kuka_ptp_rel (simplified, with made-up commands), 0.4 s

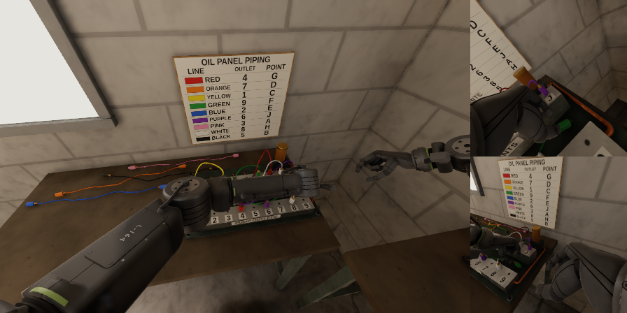R joints 61 82 -64 84 130 -60 -16, 491 -401 177, -17 56 -81, 96 28 0, 17, tips 12 19 104, 13 60 105, 6 37 62, -8 34 55, -18 33 50. L joints 69 -15 -89 65 26 -75 89, 534 -219 64, 11 -13 -99, -99 0 -11, 10, tips 13 -23 105, 13 -55 106, 5 -36 63, -8 -34 55, -18 -33 50. Torso joints 744. Base. Head 0 42. Camera 137 -4 571, 74 0 -67, 0 -100 0

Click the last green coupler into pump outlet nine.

R: GRIP(17.0)
L: PTP_REL {A1 0.02, A2 -0.85, A3 -1.60, A4 -2.71, A5 1.83, A6 1.58, A7 2.02}
L: GRIP(10.4)
